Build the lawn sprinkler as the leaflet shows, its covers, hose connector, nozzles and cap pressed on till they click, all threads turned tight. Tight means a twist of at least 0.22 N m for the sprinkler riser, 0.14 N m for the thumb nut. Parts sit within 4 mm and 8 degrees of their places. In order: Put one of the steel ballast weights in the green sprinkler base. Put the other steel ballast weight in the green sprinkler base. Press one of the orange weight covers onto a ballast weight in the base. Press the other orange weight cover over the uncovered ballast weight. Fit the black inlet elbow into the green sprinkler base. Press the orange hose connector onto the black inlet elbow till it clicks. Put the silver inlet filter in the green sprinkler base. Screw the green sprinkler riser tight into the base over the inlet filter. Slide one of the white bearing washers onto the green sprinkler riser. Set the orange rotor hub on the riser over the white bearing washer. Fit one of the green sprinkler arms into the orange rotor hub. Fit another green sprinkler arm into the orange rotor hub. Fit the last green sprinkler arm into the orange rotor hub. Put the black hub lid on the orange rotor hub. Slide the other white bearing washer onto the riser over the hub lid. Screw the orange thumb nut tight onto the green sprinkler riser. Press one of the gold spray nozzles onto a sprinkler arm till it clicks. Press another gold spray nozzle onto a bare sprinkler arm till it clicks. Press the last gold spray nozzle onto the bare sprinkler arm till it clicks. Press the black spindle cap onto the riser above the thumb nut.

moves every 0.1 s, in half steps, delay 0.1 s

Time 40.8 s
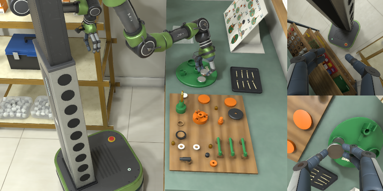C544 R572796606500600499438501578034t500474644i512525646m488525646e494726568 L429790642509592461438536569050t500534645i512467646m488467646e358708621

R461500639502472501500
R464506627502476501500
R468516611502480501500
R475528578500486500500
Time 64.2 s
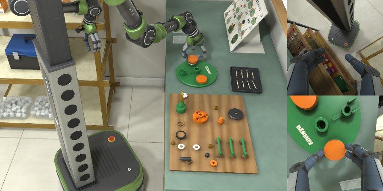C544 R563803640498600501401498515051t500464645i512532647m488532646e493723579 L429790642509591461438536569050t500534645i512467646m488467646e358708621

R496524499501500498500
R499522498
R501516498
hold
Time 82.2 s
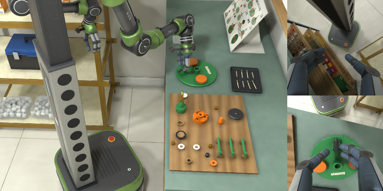C544 R548799617495600505477494597026t500478646i512521647m488522647e488728569 L429790642509591461438536569050t500534645i512467646m488467646e358708621

R545492386498528499500
R550500375499530498500
R551502373497530497500
R551504373497530497500
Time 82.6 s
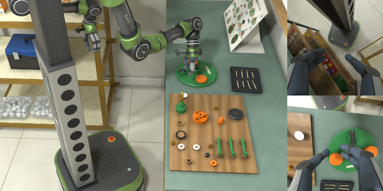C544 R555795601496600505490495599027t500478646i512521646m488522647e488729563 L429790642509591461438536569050t500534645i512467646m488467646e358708621

R551504373496530499500
R551504373496532499500
R551502373496532499500
R550502375497532497500
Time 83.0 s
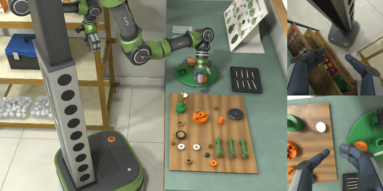C544 R563796580497600504508496600027t500478646i512521646m488522647e489729558 L429790642509591461438536569050t500534645i512467646m488467646e358708621

R552502375495530497500
R550504375495530497500
R550504375496530499500
R550502375496532499500
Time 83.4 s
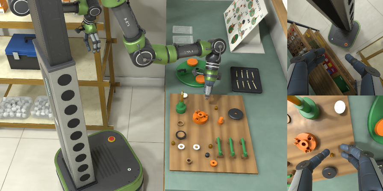C544 R572797559499600502525498597027t500478646i512521646m488522647e494728554 L429790642509591461438536569050t500534645i512467646m488467646e358708621

R548502382496530499500
R543502394496526499500
R533502416496520499500
R523500436496516499500
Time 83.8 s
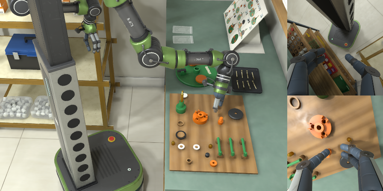C544 R580798540500600501542499591027t500478646i512521646m488522647e503725549 L429790642509591461438536569050t500534645i512467646m488467646e358708621

R512498462
hold
hold
hold
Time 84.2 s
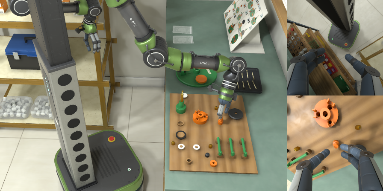C544 R584798531500600500548500588027t500478646i512521646m488522647e508723547 L429790642509592461438536569050t500534645i512467646m488467646e358708621

hold
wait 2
R497500503
hold
hold
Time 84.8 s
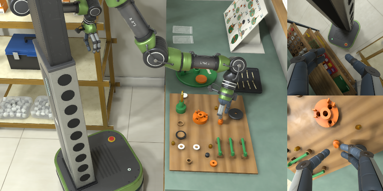C544 R584798531500600499548501588027t500478646i512521646m488522647e508723547 L429790642509592461438536569050t500534645i512467646m488467646e358708621

hold
R498498499
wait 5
R498518501
R498536499
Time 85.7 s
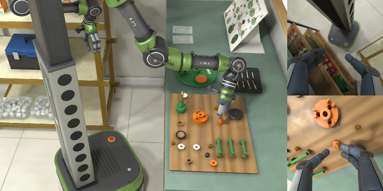C544 R584798532500600499548501588027t500478646i512521646m488522647e508723547 L429790642509592461438536569050t500534645i512467646m488467646e358708621

R498546499
R498544499
R498534499
R496526499
